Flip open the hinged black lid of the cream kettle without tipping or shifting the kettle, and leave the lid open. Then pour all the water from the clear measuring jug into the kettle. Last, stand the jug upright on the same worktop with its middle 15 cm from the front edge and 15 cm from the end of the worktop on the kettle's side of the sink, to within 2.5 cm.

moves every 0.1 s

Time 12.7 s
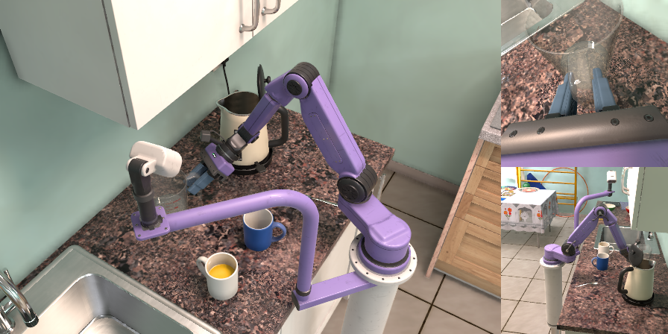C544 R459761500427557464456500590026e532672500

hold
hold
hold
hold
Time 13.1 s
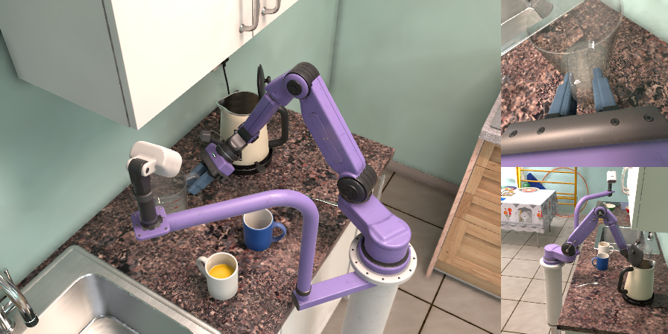C544 R459761500427557464456500590026e532672500

hold
hold
R501493501
R502486502
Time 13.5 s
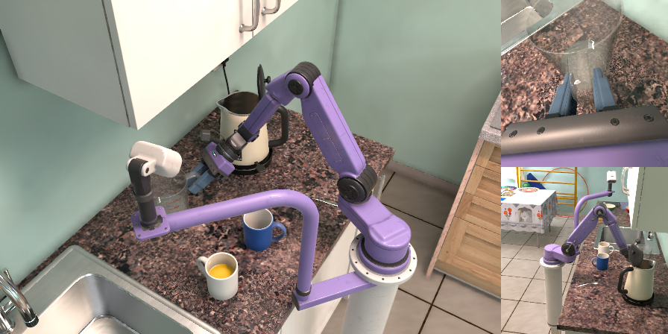C544 R459759500428559464456500590026e532671499

R504477505498504502500
R506473508495508503500
R508472512493512504500
R509474513491515505500
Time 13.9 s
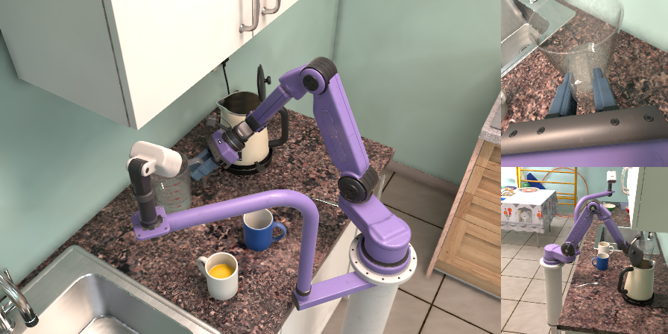C544 R462749504421555471469506595026e541666496

R510478512491516504500
R509480511491516504500
R509480512491516504500
R509481512491516504500
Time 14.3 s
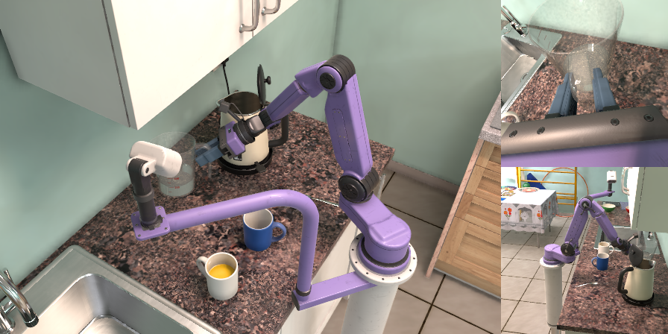C544 R466740510414549486494518598026e549662491

R509481512491516505500
R508482512491516505500
R508482511491516505500e518495490
R508482510491516505500
